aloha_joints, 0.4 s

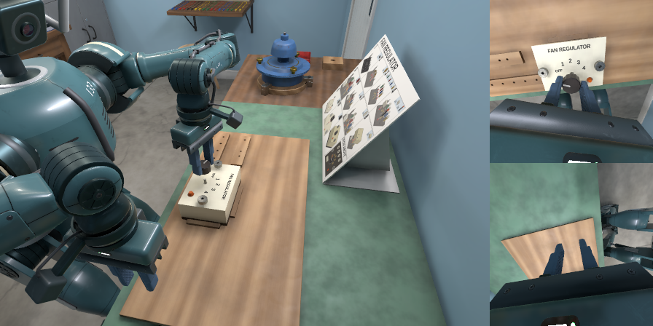R joints 135 61 -118 124 -66 89 -31, 351 -247 142, 0 0 -100, -100 2 0, 30. L joints 97 24 -79 113 102 -99 -110, 357 42 123, 0 -2 -100, -35 -94 2, 33. Torso joints 240. Base. Camera 560 -424 548, -17 74 -65, 98 20 -3
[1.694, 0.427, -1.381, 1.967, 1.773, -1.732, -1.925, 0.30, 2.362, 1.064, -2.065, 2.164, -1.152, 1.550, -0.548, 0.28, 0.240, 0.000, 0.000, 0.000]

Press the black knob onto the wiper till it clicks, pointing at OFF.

[1.649, 0.434, -1.414, 1.990, 1.716, -1.699, -1.921, 0.00, 2.362, 1.064, -2.065, 2.164, -1.152, 1.550, -0.548, 0.28, 0.240, 0.000, 0.000, 0.000]
